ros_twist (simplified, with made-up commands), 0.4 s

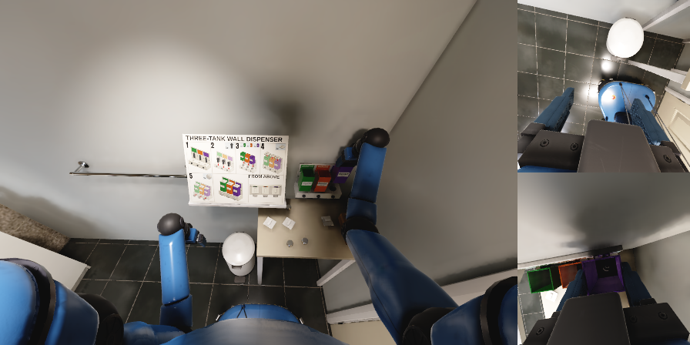R 691 -381 364, 40 0 -92, 0 -100 0, 57. L 382 300 166, 10 0 -99, 0 -100 0, 94. Base. Camera 109 2 926, 68 2 -74, 3 -100 0

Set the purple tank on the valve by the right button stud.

right_twist: {linear: {x: -0.004, y: 0.000, z: -0.115}, angular: {x: 0.00, y: 0.00, z: 0.00}}
right_gripper: {position: 0.051}
left_twist: {linear: {x: 0.000, y: 0.000, z: 0.000}, angular: {x: 0.00, y: 0.00, z: 0.00}}
left_gripper: {position: 0.094}
cmd_vel: {linear: {x: 0.000, y: 0.000}, angular: {z: 0.000}}
